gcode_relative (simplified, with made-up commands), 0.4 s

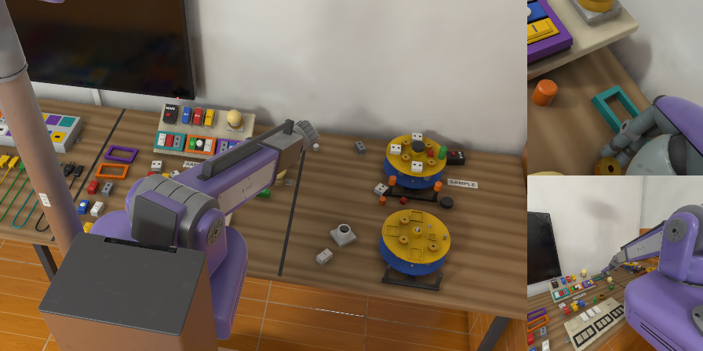R 681 -125 19, 0 0 -100, 92 40 0, 18, tips 15 30 122, 23 63 123, 7 63 123, -9 31 77, -18 32 68. Base. Camera -623 -305 1312, 68 13 -72, 19 -98 0

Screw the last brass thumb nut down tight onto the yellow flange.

G91 G1 X-1.2 Y-2.1 Z36.0 A0.0 B0.0 C0.0 S3.4
M100 (thumb) -0.7 0.4 0.2
M100 (index) 0.4 -1.2 -0.2
M100 (middle) -0.8 -1.6 -0.7
M100 (ring) 0.1 -0.9 -3.0
M100 (little) 0.8 -0.1 -4.2
